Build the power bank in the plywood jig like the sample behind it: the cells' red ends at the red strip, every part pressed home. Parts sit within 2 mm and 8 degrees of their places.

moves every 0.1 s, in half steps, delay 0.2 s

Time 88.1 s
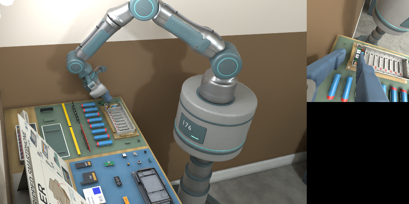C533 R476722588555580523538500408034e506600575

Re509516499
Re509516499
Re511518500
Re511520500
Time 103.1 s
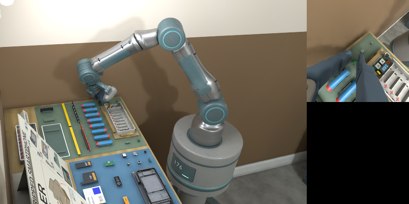C533 R468731599524585547583507445019e534626573

R506498491502562506500
R503500492502564506500
R505500494502550504500
R506498494501534503500
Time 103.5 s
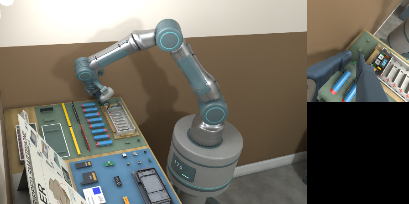C533 R468731598534586539564510424019e530630575

R505498496502522501500
R503498499500512500500
R502498501
hold
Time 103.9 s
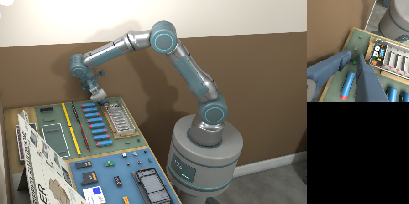C533 R469731597540586532545512412019e528632576

hold
hold
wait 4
R500500500496486498504
R497504501495472496500
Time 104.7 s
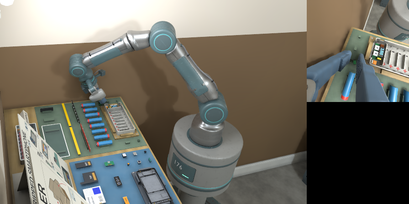C533 R469732597541586531544511411019e527632577

R496506500494466493500
R496506500494468494500
R498502499495480497500
R503498500498492499500
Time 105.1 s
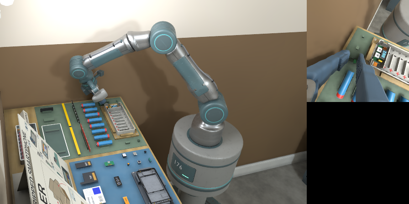C533 R468733597538586535561506421023e527632575

R503502500
R503506500
R503504500
R503500500502502501500
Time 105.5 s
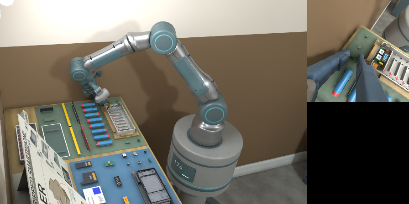C533 R468734597537586536566504425023e527632575

R502498501502508504500
R503498503503516505500
R503496502504520505500
R504496501505520503500
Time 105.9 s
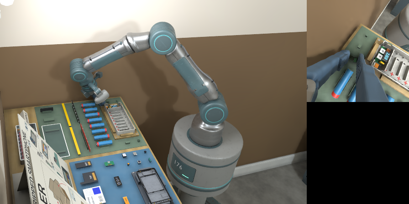C533 R467735597536586536564505423023e527632575

R504498500505520503500
R506498501502520504500
R505498503501516503500
R505496504502510501500
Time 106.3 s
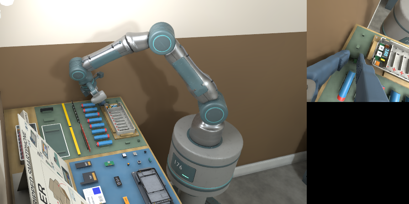C533 R468735597539586534551510415023e526633576

hold
hold
hold
hold
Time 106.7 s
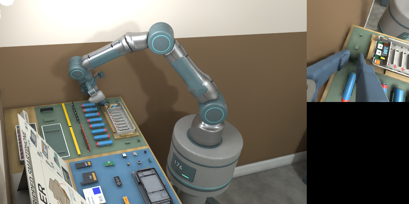C533 R468735597541586531544511411023e526634577

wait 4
R504494502
R503492503
hold
R501494503501500503500
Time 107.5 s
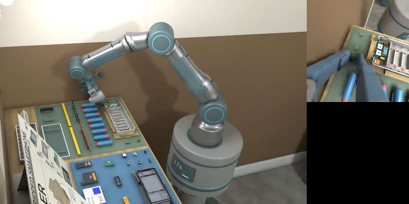C533 R468734597541586531544511411023e526633577

R500494504
hold
R500498504502498501500
hold
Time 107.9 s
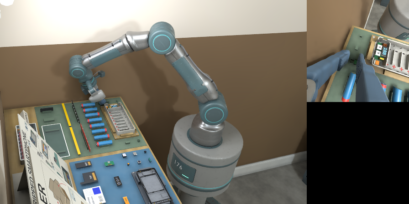C533 R468733598541586531544511411023e526633577

hold
R503496499
hold
hold
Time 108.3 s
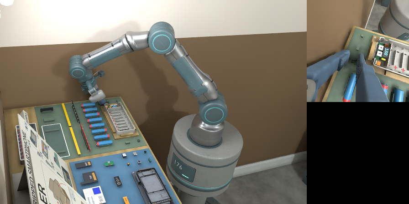C533 R468734598540586532544512411023e526633577

hold
R504500495496502498500
R505502493493504497500
R504504495494504498500
R503506497496504498500
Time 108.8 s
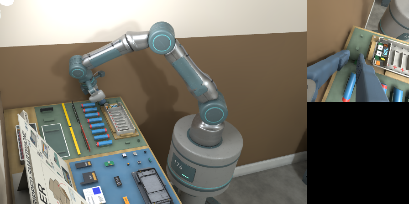C533 R468734598541586531544511411023e526633577

hold
hold
R503498503
hold
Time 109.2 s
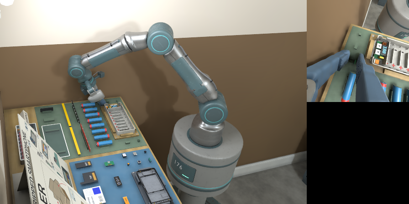C533 R468735597543586527542507409023e525634578

R503498503
hold
R501498503
hold
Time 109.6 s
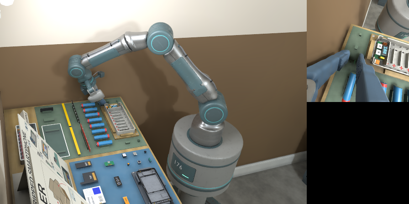C533 R468735597543586527542507409023e525634578

hold
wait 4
R504476500
R505456498
R503444497
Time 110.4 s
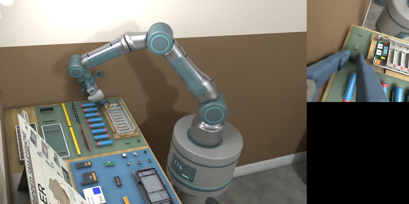C533 R468735598543586527542507409023e525634578

R503448497499502502494
R507468488494518509500
R514488476486536518500
R516498465481552529500
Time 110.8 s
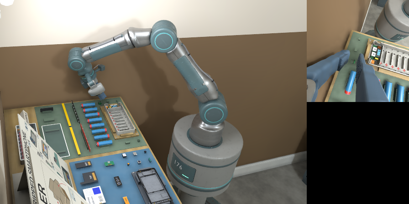C533 R468725597542587527541508409023e529631578

R517498459482564536500
R517498462485570542500
R512496469488570545500
R506496479492568549500
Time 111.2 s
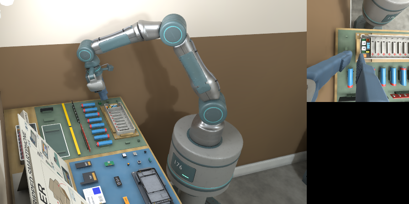C533 R471724590530595503506501400017e539623581

R502496491498568549500
R501496502506568549500
R499494512511564546500
R497494517513552537500
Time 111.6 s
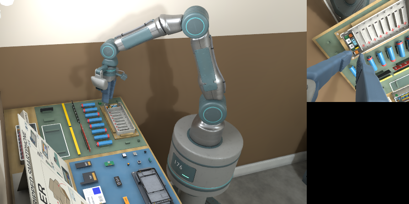C533 R472724586493599491457489411017e560613581

R494494518513540528500
R496496518515534522500
R497494519515532520500
R498494516513528517500
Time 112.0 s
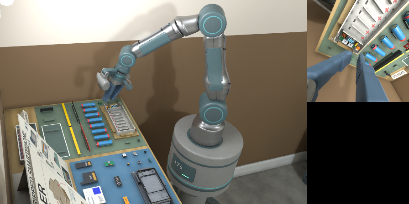C533 R471723589465593508429480433017e572609578

R499496513510522514500
R499496513510520510500
R499496515511518510500
R500496515511518510500
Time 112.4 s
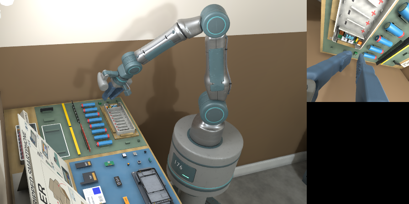C533 R471723592457587524420476446017e574609576

R502496512511516509500
R502496507507510505500
R501496503
hold
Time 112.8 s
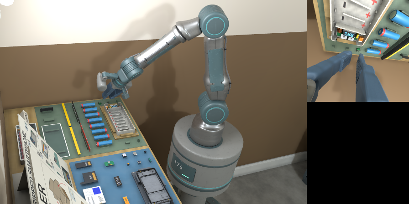C533 R470723595456582536415474454017e572609575

hold
hold
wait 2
R476516515501500503500
R451536528
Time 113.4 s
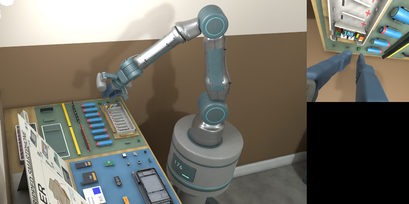C533 R470723595456581538414474455017e572609575

R455548523
R477542514
R494526504
R501514503
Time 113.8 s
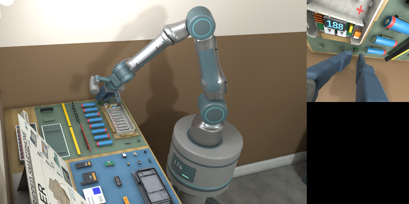C533 R461732600455581538414474455017e559613576

hold
R504500501
R504498499
R504500499
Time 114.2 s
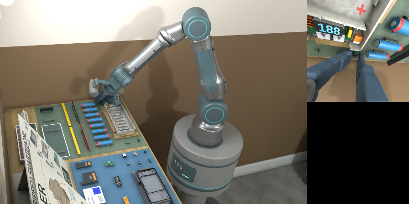C533 R461734600455581538414474455017e557614576

hold
hold
R502498501500500500495
hold
hold
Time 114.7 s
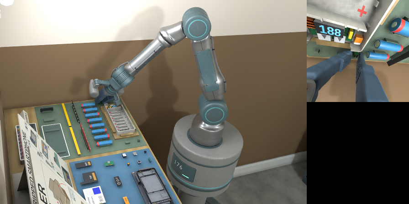C533 R462735600455581538415474455017e557614576

hold
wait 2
R502494501
R503488499
R503472499
